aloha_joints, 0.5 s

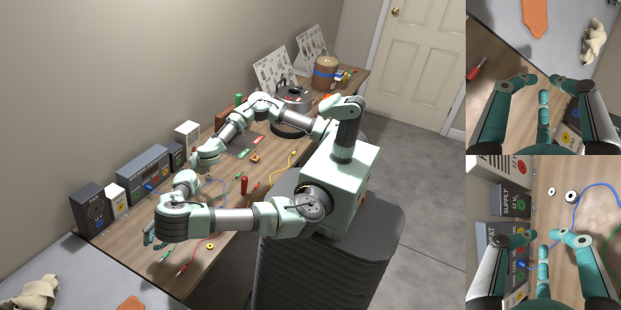R joints 102 -3 -116 85 -144 104 92, 595 1 131, 55 -35 -76, -64 41 -65, 24, tips 0 -20 146, 17 10 147, -18 10 147. L joints 105 49 -120 118 -159 124 98, 478 397 125, 19 61 -77, 23 73 64, 23, tips 0 20 146, 17 -10 147, -17 -10 147. Torso joints 283. Base. Camera -147 964 1105, 40 -70 -59, -85 -53 5
[1.830, 0.856, -2.099, 2.052, -2.779, 2.170, 1.705, 0.17, 0.000, 0.020, 0.146, 0.017, -0.010, 0.147, -0.017, -0.010, 0.147, 1.778, -0.059, -2.017, 1.486, -2.516, 1.823, 1.603, 0.17, 0.000, -0.020, 0.146, 0.017, 0.010, 0.147, -0.018, 0.010, 0.147, 0.283, 0.000, 0.000, 0.000]

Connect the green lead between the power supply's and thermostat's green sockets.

[1.747, 0.637, -2.093, 1.926, -2.648, 2.229, 1.963, 0.17, 0.000, 0.020, 0.146, 0.017, -0.010, 0.147, -0.017, -0.010, 0.147, 1.762, 0.132, -2.018, 1.669, -2.431, 2.107, 1.951, 0.17, 0.000, -0.020, 0.146, 0.018, 0.010, 0.147, -0.018, 0.011, 0.147, 0.285, 0.000, 0.000, 0.000]
